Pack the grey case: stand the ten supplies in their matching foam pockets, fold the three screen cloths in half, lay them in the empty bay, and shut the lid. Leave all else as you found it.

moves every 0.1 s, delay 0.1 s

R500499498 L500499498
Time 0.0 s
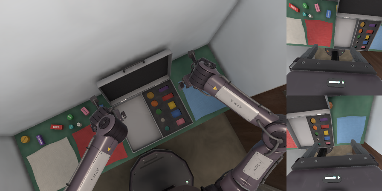C580 R557747308500600500591500542110e604668249 L467739263500600500591500542110e446662189

R502499493500499500500
R506499485500497500500
R510499476500494500500e515494487 L499500498
R514498467500492500500e521493482
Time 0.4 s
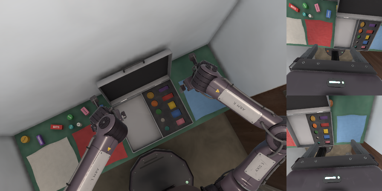C580 R558747304500600500589500545110e607668247 L467739263500600500591500542110e446662189

R516498463500491500500e524495479
R517499463500491500500e523496477
R515499466500491500500e519495477
R513499470500492500500e515494479
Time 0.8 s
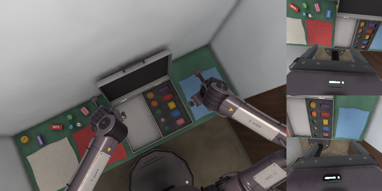C580 R566747288500600500582500557110e618666237 L467739263500600500591500542110e446662189

R511499475500494499500
R508499481500496499500e508499488
R505499488e503498492
R501499494499499500500e499497498
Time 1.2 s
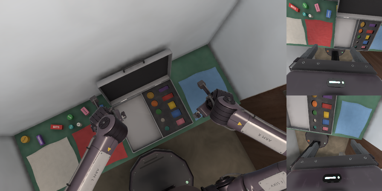C580 R570747279500600501577500564110e625665229 L467739263500600500591500542110e446662189

hold
hold
R500499499
L500499498
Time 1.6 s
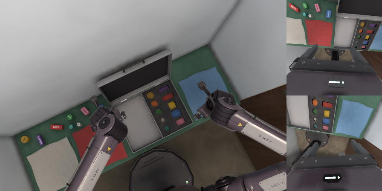C580 R570747279500600500577500564110e625664228 L467739263500600500591500542110e446662189

hold
R500498497
R500498497
hold
hold
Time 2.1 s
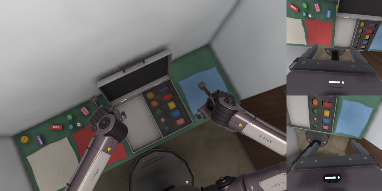C580 R570747278500600500577500564110e625664227 L467739263500600500591500542110e446662189

R499499498 B500500499
B501499492
B502498478
R501499499 B504496463
B506494450
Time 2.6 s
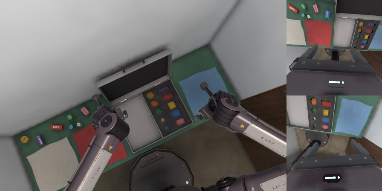C580 R573747277500600500578500562110e628664225 L470739265500600500592500540110e447662193

B507493440
B507493433
B507492430
B507492431
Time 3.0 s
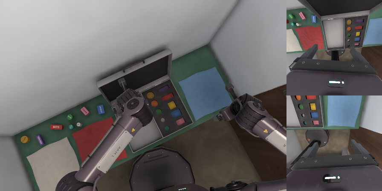C580 R597747273500600500588500547110e640664212 L493739280500600500597500523110e456662212

B507493436
B506494445
B504495456
B503497469
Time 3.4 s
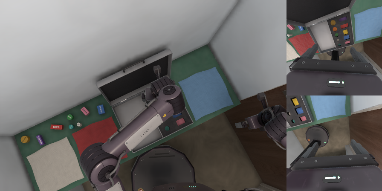C580 R621747263500600500596500529110e651664194 L520739289500600500600500503110e471662230

B502498484
hold
hold
hold
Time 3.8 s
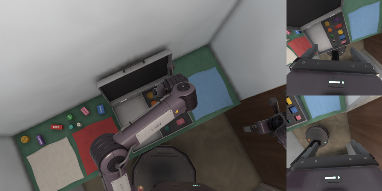C580 R627747259500600500597500523110e654664188 L528739291500600500600500497110e476662235

hold
hold
L492505496501499500497
L481511494501498500493
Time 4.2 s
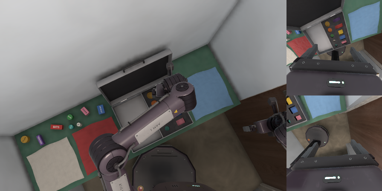C580 R627747259500600500597500523110e654664189 L528739291500600500600500497110e476662235

L472516491502498500500
L466519489502498500488
L465521488502497500500
L466522489503497500495e469509492
